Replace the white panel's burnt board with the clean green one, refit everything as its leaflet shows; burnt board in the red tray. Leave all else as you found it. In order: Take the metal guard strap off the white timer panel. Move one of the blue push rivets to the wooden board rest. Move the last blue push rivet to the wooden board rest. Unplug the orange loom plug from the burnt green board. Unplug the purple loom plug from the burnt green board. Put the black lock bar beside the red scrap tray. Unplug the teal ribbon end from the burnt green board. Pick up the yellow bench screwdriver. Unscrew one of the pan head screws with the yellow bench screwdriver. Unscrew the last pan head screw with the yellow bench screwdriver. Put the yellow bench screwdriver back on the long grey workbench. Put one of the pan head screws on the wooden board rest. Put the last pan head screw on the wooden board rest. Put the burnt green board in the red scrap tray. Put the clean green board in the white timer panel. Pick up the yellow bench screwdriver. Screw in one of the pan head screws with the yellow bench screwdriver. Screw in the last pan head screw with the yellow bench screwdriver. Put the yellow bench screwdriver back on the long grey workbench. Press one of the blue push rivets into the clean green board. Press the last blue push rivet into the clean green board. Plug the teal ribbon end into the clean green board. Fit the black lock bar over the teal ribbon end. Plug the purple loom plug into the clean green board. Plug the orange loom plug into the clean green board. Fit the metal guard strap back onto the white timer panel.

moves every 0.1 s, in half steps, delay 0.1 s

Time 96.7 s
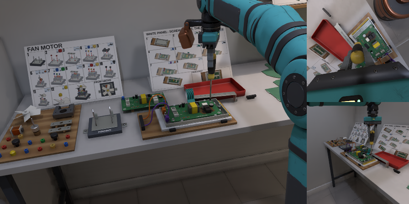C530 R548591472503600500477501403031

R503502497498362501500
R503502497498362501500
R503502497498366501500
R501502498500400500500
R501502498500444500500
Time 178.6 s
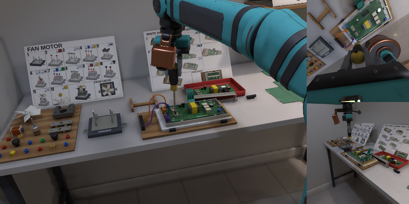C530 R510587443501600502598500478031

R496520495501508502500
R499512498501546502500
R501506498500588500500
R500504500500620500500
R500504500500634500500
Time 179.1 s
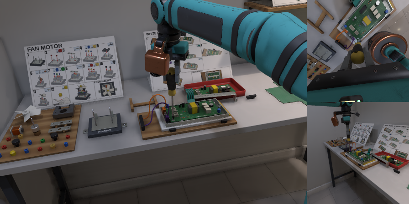C530 R508590442501600503590500457031

R500504500500638500500
R500502500500638500500
R502502499501638502500
R502502499501638502500
R501502498502638501500
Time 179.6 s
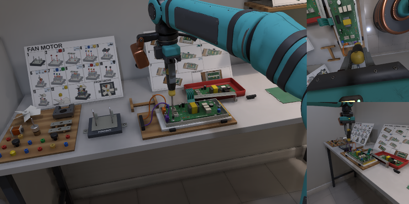C530 R508591442503600500513500401031

R502502499500638500500
R502502499500638500500
R502502499500638500500
R502502499502638499500
R501502498502638499500
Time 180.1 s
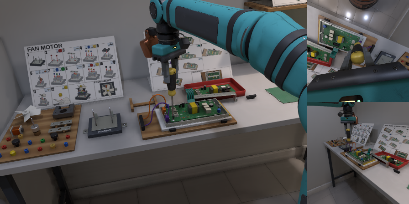C530 R508591442501600497422500438031

R502502499500638500500
R502502499500636500500
R504502499500636500500
R503502497500638500500
R503502497500638500500
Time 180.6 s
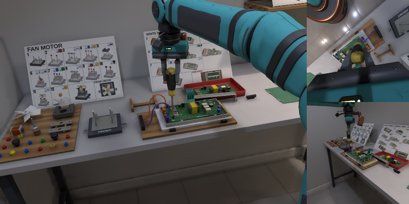C530 R509591442499600497406500534031

R501502498500638500500
R501502498500638500500
R501502498500638500500
R501502498500638500500
R501502498500634500500
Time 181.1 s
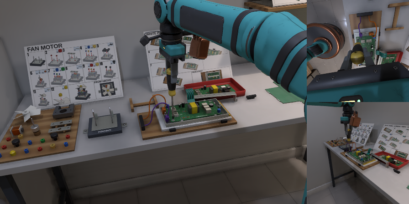C530 R509591442497600500480500598031

R501502498500600500500
R501502498500556500500
R501502498500522500500
hold
hold
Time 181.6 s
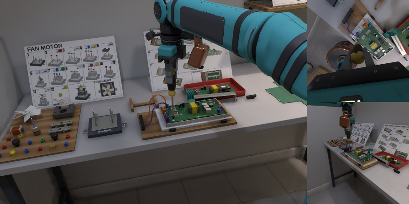C530 R509591442497600501543500590031

hold
R502494499
R502486499500492500500
R502486499500454500500
R501488498500410500500
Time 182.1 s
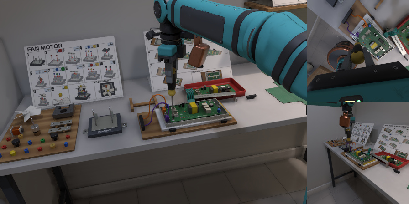C530 R509590442497600501541500591031

R501494498500380500500
R502496499500368500500
R502496499502366499500
R500496500502364499500
R499496498502364501500
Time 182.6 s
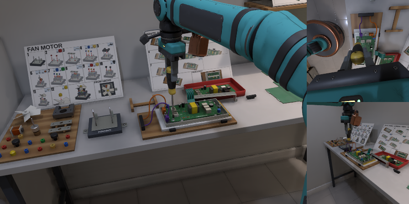C530 R509589442498600499455500589031

R499496498500362500500
R501496498500362500500
R501496498500364500500
R501498498501364502500
R501498496501364502500
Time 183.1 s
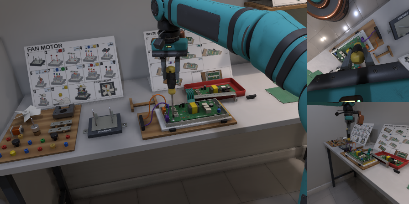C530 R508589442500600497400500509031

R499498496500364500500
R501496496500364500500
R501496498500364500500
R501496498500362500500
R501496498500362500500
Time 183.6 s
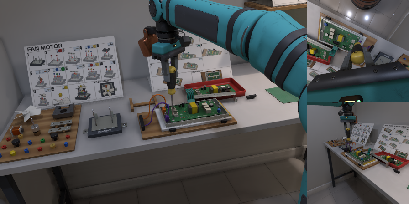C530 R508589442502600498440500420031

R503498495500362500500
R503498495500364500500
R503496495500364500500
R503496497500364500500
R503496497500364500500
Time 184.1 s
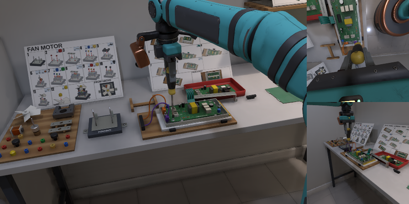C530 R508589442503600502537500407031

R504498499500364500500
R504498499500366500500
R504504499499400498500
R503512497
R501512498499516498500
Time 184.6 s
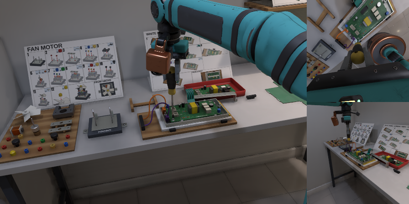C530 R509590442500600503596500473031

R499508498500576500500
R499504498500616500500
R499502498500632500500
R501502498500636500500
R502502499500638500500
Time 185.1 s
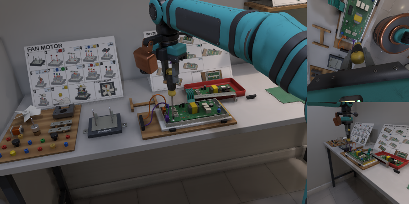C530 R508591442502600502562500422031

R502502499500638500500
R502502499500638500500
R502502499500638500500
R501502498502640499500
R501502498502640499500
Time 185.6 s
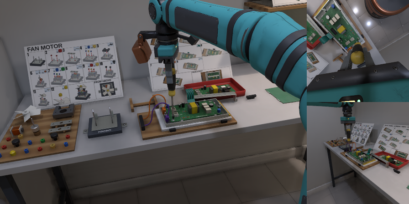C530 R508591442503600499466500406031

R502502499502640499500
R502502499500638500500
R502502499500638500500
R502502499500638500500
R501502498502638499500
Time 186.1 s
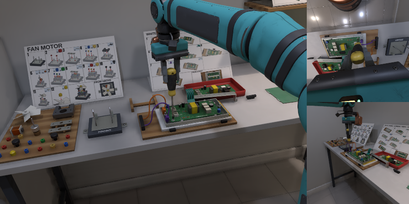C530 R508591442500600497402500480031

R503502497500638500500
R503502497500638500500
R503502497500640500500
R501502498499640498500
R501502498499638498500
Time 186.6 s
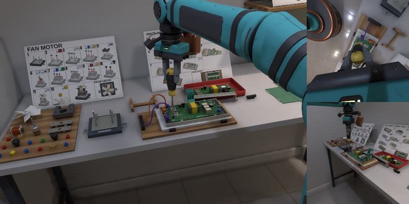C530 R509591442497600498432500573031

R501502498499638498500
R503502497500638500500
R503502497500638500500
R501502498500610500500
R501502498499566498500
